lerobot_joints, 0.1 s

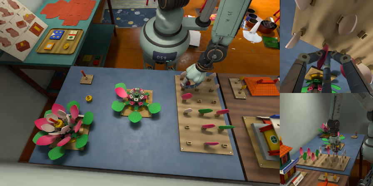R joints -26 27 136 -41 19 65, 281 108 62, 0 -17 -98, 100 1 0, 0, tips 0 -10 147, 4 4 146, -4 4 145. Torso joints 280. Base. Camera 687 -99 652, -50 -5 -86, -7 100 -1
{"j1.pos": -26.2, "j2.pos": 27.3, "j3.pos": 135.5, "j4.pos": -40.8, "j5.pos": 19.1, "j6.pos": 65.5, "grip.pos": 0, "thumb_x.pos": 0.0, "thumb_y.pos": -10.3, "thumb_z.pos": 146.8, "index_x.pos": 3.7, "index_y.pos": 3.6, "index_z.pos": 145.7, "middle_x.pos": -3.6, "middle_y.pos": 3.8, "middle_z.pos": 144.9, "t1.pos": 279.9, "forward.pos": 0.0, "left.pos": 0.0, "turn_left.pos": 0.0}

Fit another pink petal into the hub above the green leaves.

{"j1.pos": -26.3, "j2.pos": 27.3, "j3.pos": 135.7, "j4.pos": -41.1, "j5.pos": 19.0, "j6.pos": 65.9, "grip.pos": 0, "thumb_x.pos": 0.0, "thumb_y.pos": -2.3, "thumb_z.pos": 142.9, "index_x.pos": -5.0, "index_y.pos": -3.0, "index_z.pos": 139.5, "middle_x.pos": 4.1, "middle_y.pos": -1.9, "middle_z.pos": 139.5, "t1.pos": 279.9, "forward.pos": 0.0, "left.pos": -0.2, "turn_left.pos": 0.0}
